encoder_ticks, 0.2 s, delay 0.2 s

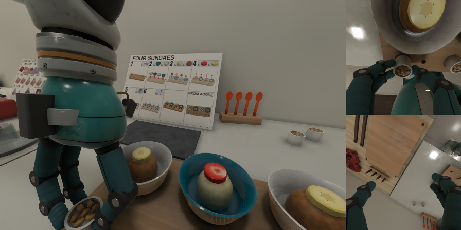R joints 62 135 -38 114 -62 89 70, 272 -503 346, 20 -17 -97, -47 85 -25, 112, tips 0 -65 145, 12 64 147, -12 63 147. L joints 93 64 -91 134 -79 72 -5, 247 152 65, -25 -1 -97, 0 -100 1, 29, tips 0 23 145, 12 -23 146, -12 -22 146. Torso joints 487. Base. Head 19 22. Camera 196 31 221, 88 31 -37, 33 -94 0
2753,3583,1616,3344,1344,3064,2848,112,0,-65,145,12,64,147,-12,63,147,3110,2772,1014,3575,1152,2872,1991,29,0,23,145,12,-23,146,-12,-22,146,487,0,0,2048,2267,2298

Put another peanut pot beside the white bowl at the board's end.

2754,3583,1616,3344,1344,3064,2848,113,0,-65,145,12,64,147,-12,64,147,3097,2763,1002,3585,1109,2863,2015,14,0,15,143,12,-16,145,-12,-16,144,487,0,0,2048,2266,2298
